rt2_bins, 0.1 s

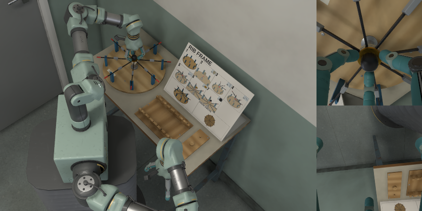R 327 -131 225, 0 0 -100, 0 100 0, 142, tips 0 -82 147, 71 41 147, -71 41 147. L 241 619 101, 0 0 -100, -20 98 0, 36, tips 0 26 147, 23 -13 147, -22 -13 146. Base. Camera 189 -698 1592, 9 55 -83, 100 -9 4

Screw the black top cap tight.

0 128 128 128 128 128 128 0 128 128 128 128 128 128 128 128 128 128 128 128 128 128 171 191 128 128 128 128 128 128 128 128 128 128 128 128
